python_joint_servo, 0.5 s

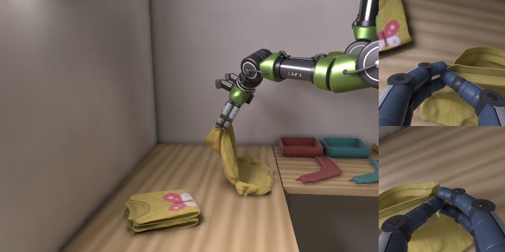R joints 19 -3 97 53 -78 64, 546 -265 221, 52 3 -85, -13 -99 -11, 0, tips 0 -6 144, 12 3 147, -12 4 145. L joints -33 -1 95 20 -47 115, 519 -47 221, 49 4 -87, 16 -99 4, 0, tips 0 8 144, 12 -2 146, -12 -1 145. Torso joints 837. Base. Camera 283 991 467, 31 -92 -23, -95 -31 -3
right.servo_j([0.339, -0.060, 1.685, 0.920, -1.360, 1.112])
right.gripper.move(0.000)
right.move_thumb(0.000, -0.006, 0.144)
right.move_index(0.012, 0.003, 0.147)
right.move_middle(-0.012, 0.004, 0.145)
left.servo_j([-0.577, -0.011, 1.659, 0.344, -0.826, 2.000])
left.gripper.move(0.000)
left.move_thumb(0.000, 0.008, 0.144)
left.move_index(0.012, -0.002, 0.146)
left.move_middle(-0.012, -0.001, 0.145)
torso.move(0.837)
base.move(0.000, 0.000, 0.000)

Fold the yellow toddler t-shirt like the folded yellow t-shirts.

right.servo_j([0.262, 0.130, 1.335, 0.895, -1.235, 1.088])
right.gripper.move(0.001)
right.move_thumb(0.000, 0.022, 0.126)
right.move_index(0.012, -0.021, 0.133)
right.move_middle(-0.012, -0.016, 0.134)
left.servo_j([-0.462, 0.157, 1.318, 0.566, -0.778, 1.737])
left.move_thumb(0.000, -0.019, 0.127)
left.move_index(0.012, 0.020, 0.133)
left.move_middle(-0.012, 0.018, 0.134)
